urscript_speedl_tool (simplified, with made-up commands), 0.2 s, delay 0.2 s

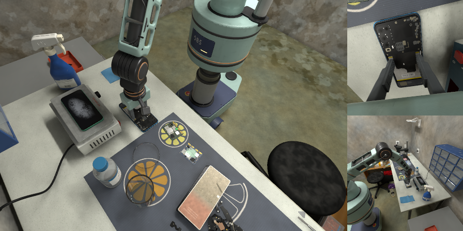R -93 573 372, 0 100 0, -74 0 -67, 44. Camera 579, 6 84 54, 100 -7 0

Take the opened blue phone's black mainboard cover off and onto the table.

speedl(in_tool([0.006, -0.001, -0.027, 0.00, 0.00, 0.00]), a=5)
rq_move(130)
